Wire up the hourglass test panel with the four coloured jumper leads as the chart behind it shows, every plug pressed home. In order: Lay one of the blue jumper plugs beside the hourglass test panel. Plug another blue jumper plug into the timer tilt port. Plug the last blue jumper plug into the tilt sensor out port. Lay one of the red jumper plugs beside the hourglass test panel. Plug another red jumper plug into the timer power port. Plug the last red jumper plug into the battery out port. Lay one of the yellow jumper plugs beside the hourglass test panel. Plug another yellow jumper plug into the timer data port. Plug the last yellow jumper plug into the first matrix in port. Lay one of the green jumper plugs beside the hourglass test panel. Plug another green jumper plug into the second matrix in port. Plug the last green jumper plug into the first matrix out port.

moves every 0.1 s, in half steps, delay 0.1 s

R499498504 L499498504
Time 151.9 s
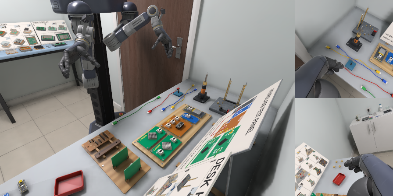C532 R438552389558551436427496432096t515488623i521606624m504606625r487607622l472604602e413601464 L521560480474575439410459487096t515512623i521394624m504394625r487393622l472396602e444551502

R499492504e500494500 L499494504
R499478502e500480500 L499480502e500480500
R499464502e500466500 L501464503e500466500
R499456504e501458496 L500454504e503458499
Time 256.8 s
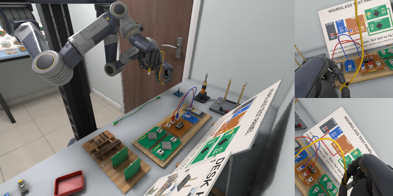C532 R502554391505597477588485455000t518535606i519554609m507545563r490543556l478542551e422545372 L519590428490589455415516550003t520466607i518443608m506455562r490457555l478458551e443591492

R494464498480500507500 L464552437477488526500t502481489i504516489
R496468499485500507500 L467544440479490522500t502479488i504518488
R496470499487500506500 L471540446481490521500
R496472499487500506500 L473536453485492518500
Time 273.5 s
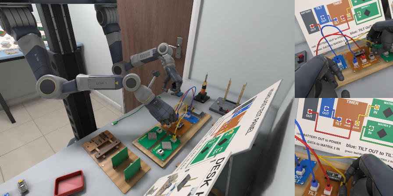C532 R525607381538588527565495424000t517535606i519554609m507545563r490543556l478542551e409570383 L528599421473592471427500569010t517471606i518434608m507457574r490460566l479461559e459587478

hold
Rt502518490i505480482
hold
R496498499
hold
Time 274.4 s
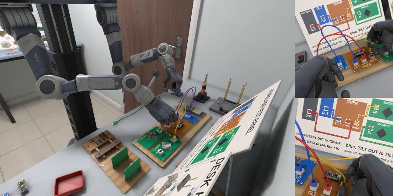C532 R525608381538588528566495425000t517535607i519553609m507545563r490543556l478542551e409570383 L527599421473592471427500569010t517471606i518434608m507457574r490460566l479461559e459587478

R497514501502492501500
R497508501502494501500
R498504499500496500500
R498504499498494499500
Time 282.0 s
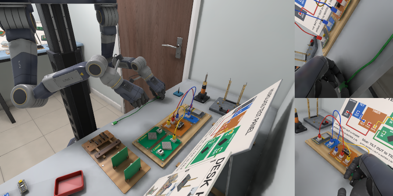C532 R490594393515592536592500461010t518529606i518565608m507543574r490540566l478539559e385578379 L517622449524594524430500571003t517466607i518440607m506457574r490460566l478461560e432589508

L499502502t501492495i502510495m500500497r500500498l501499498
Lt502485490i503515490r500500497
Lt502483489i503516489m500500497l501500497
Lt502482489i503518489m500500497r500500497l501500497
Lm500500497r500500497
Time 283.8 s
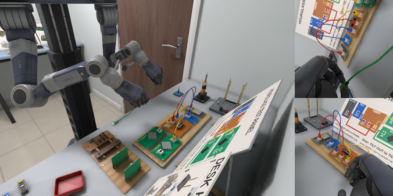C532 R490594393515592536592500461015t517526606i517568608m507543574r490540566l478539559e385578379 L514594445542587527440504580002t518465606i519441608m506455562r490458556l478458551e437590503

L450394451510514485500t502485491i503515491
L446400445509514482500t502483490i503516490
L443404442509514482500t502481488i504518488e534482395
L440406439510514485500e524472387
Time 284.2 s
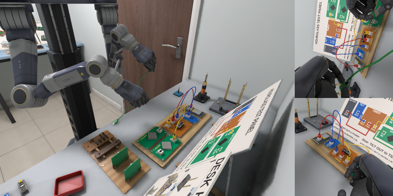C532 R490594393515592536592500461015t517526606i517568608m507543574r490540566l478539559e385578379 L504570434556578527450506586002t518465606i518442608m506455562r490457555l478458550e447590486

L441408437510514485500t502480488i503519488e519460388
L458406441509512482500e503452390
R503500503500498500500 L485404449508514484500t502482489i504517489e478448395
R521502512500484500500 L533412470508514484500t502484490i503515490e480452418
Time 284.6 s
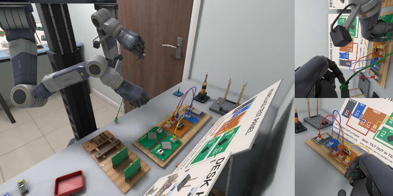C532 R490594393515592536592500461015t517526606i517568608m507543574r490540566l478539559e385578379 L493548420568568526460505591002t518465607i519442608m506455562r490457555l478458550e451582461

R543504523500468500500 L579426496508514484500t501487492i503513492e514460447
R563506532500462500500 L608442515508514484500t501485491i503514491e545472472
R573510539500460500500 L609454522509514482500t501483490i503516490e553482490
R575510539500460500500 L576472520509516482500t502481488i504518488e538496506
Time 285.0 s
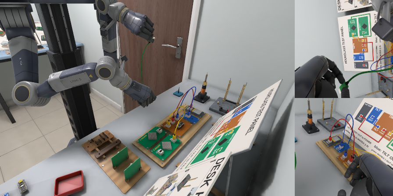C532 R498595397507592539598500480015t517526606i517568608m507543574r490540566l478539559e394572375 L508531417578558523470503595002t518465607i518442608m506455562r490457555l478458550e453572448

R571506538498462499500 L540484513506514483500t502480487i504519487e522508515
R560504534499462497500 L538486512504508489500
R549504527501464498500 L546484515t501484491i503515490
R528502515501478498500 L532488510t500488494i502511493m500499499r500499499
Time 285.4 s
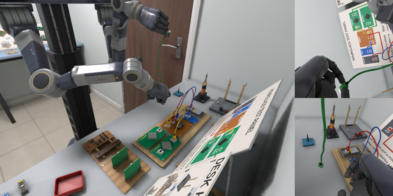C532 R513597406495592539599501511015t517526606i517568608m507543574r490540566l478539559e413561376 L522526420586548518479500598002t518465607i518442608m506455562r490457555l478458550e460571449

Lt500491495i502509495
R497498501 L497498501499500497500
Lm500500501r500500501
hold
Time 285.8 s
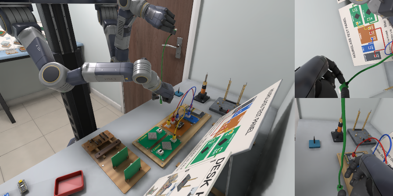C532 R517598407492592538598500520015t517526606i517568608m507543574r490540566l478539559e419557378 L527525421586547518480500598002t518465607i518442608m506454561r490456555l478458550e463570448

hold
hold
L497500501
hold
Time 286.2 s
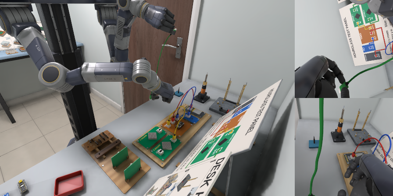C532 R517598408492592538598500520015t517526606i517568608m507543574r490540566l478539559e419557378 L527525421587547518479500598002t518465607i519442608m506454562r490456556l478458550e462570449

hold
hold
hold
hold
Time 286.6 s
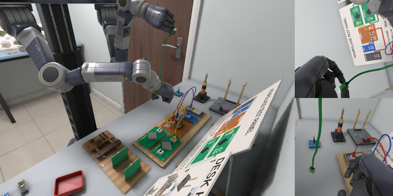C532 R517598407492592538598500520015t517526606i517568608m507543574r490540566l478539559e419557378 L527525421587547518479500598002t518465607i519442608m506454562r490456556l478458550e462571449

hold
hold
hold
hold
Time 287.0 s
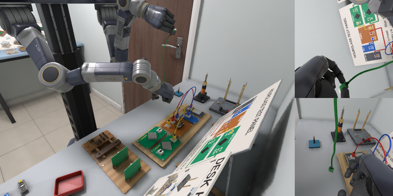C532 R517598407492592538598500520015t517526606i517568608m507543574r490540566l478539559e419557378 L527525421587547518479500598002t518465607i519442608m506454562r490456556l478458550e462571449

hold
hold
hold
hold
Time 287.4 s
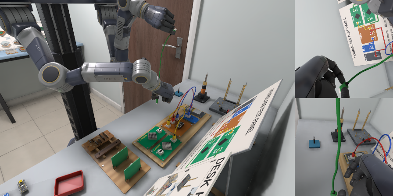C532 R517598407492592538598500520015t517526606i517568608m507543574r490540566l478539559e419557378 L527525421587547518479500598002t518465607i519442608m506454562r490456556l478458550e462571449

hold
hold
hold
hold
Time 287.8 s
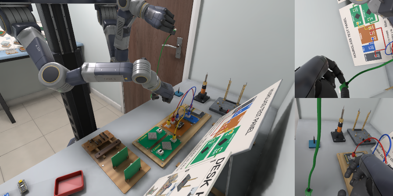C532 R517598407492592538598500520015t517526606i517568608m507543574r490540566l478539559e419557378 L527525421587547518479500598002t518465607i519442608m506454562r490456556l478458550e462571449

hold
hold
hold
hold
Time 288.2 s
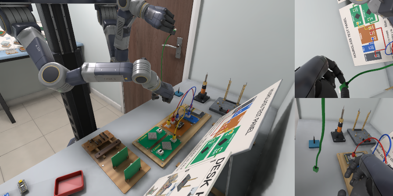C532 R517598407492592538598500520015t517526606i517568608m507543574r490540566l478539559e419557378 L527525421587547518479500598002t518465607i519442608m506454562r490456556l478458550e462571449

hold
hold
hold
hold
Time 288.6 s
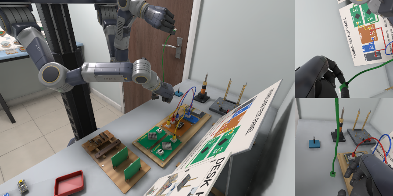C532 R517598407492592538598500520015t517526606i517568608m507543574r490540566l478539559e419557378 L527525421587547518479500598002t518465607i519442608m506454562r490456556l478458550e462571449

hold
hold
Lt501491496i502510494
hold
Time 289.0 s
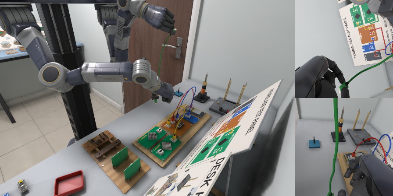C532 R517598407492592538598500520015t517526606i517568608m507543574r490540566l478539559e419557378 L527525421587547518479500598002t518465607i519442608m506454562r490456556l478458550e462571449

hold
hold
hold
hold
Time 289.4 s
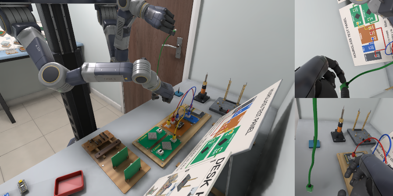C532 R517598407492592538598500520015t517526606i517568608m507543574r490540566l478539559e419557378 L527525421587547518479500598002t518465607i521442608m506454562r490456556l478458550e462571449

hold
hold
hold
hold
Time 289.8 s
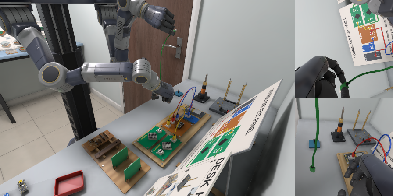C532 R517598407492592538598500520015t517526606i517568608m507543574r490540566l478539559e419557378 L527525421587547518479500598002t518465607i521442608m506454562r490456556l478458550e462571449

hold
hold
hold
hold
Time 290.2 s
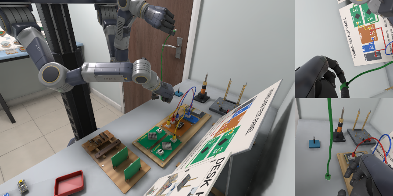C532 R517598407492592538598500520015t517526606i517568608m507543574r490540566l478539559e419557378 L527525421587547518479500598002t518465607i521442608m506454562r490456556l478458550e462571449

hold
hold
hold
hold
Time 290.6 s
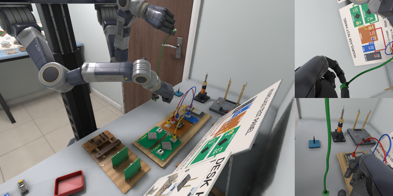C532 R517598407492592538598500520015t517526606i517568608m507543574r490540566l478539559e419557378 L527525421587547518479500598002t518465607i521442608m506454562r490456556l478458550e462571449

hold
hold
hold
hold
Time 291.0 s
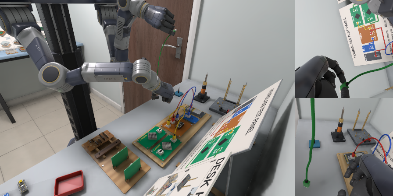C532 R517598407492592538598500520015t517526606i517568608m507543574r490540566l478539559e419557378 L527525421587547518479500598002t518465607i521442608m506454562r490456556l478458550e462571449

Lt502491496i500510493
hold
hold
hold
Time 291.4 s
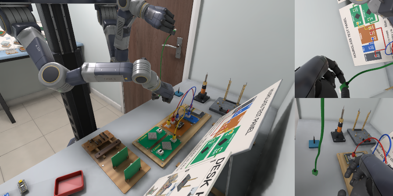C532 R517598407492592538598500520015t517526606i517568608m507543574r490540566l478539559e419557378 L527525421587547518479500598003t519466607i519442608m506454562r490456556l478458550e462571449

Li502509495
hold
hold
hold
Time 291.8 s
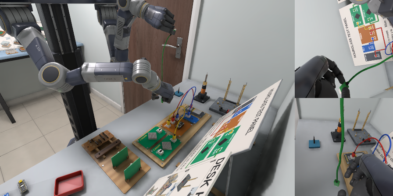C532 R517598407492592538598500520015t517526606i517568608m507543574r490540566l478539559e419557378 L527525421587547518479500598003t519466607i519442608m506454562r490456556l478458550e462571449

hold
hold
hold
hold
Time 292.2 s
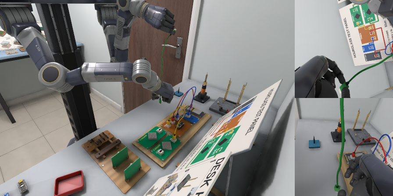C532 R517598407492592538598500520015t517526606i517568608m507543574r490540566l478539559e419557378 L527525421587547518479500598003t519466607i519442608m506454562r490456556l478458550e462571449

hold
hold
hold
hold
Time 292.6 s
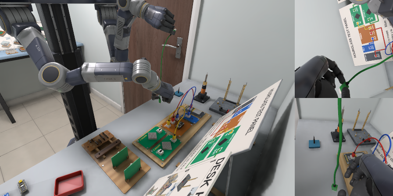C532 R517598407492592538598500520015t517526606i517568608m507543574r490540566l478539559e419557378 L527525421587547518479500598003t519466607i519442608m506454562r490456556l478458550e462571449

hold
hold
hold
hold
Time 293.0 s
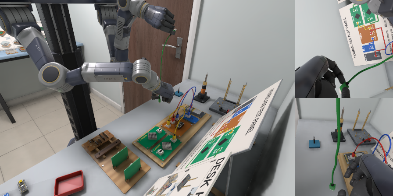C532 R517598407492592538598500520015t517526606i517568608m507543574r490540566l478539559e419557378 L527525421587547518479500598003t519466607i519442608m506454562r490456556l478458550e462571449

hold
hold
hold
hold
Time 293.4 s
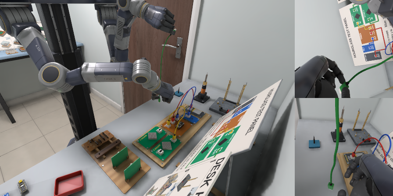C532 R517598407492592538598500520015t517526606i517568608m507543574r490540566l478539559e419557378 L527525421587547518479500598003t519466607i519442608m506454562r490456556l478458550e462571449

hold
hold
hold
hold
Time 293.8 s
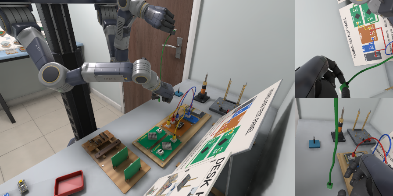C532 R517598407492592538598500520015t517526606i517568608m507543574r490540566l478539559e419557378 L527525421587547518479500598003t519466607i519442608m506454562r490456556l478458550e462571449

hold
hold
hold
hold
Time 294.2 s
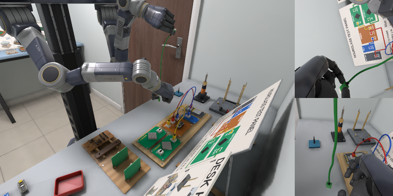C532 R517598407492592538598500520015t517526606i517568608m507543574r490540566l478539559e419557378 L527525421587547518479500598003t519466607i519442608m506454562r490456556l478458550e462571449

hold
hold
hold
hold
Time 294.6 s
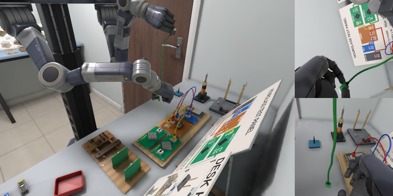C532 R517598407492592538598500520015t517526606i517568608m507543574r490540566l478539559e419557378 L527525421587547518479500598003t519466607i519442608m506454562r490456556l478458550e462571449

R494510504501504496500t500501500i500499500
R491520507502508494500t500503499i500497499m500500498r500500499l501500499
R489520511502508494500t500501500i500499500m499500500r499500500l501500500
R492514514502508494500r500500501
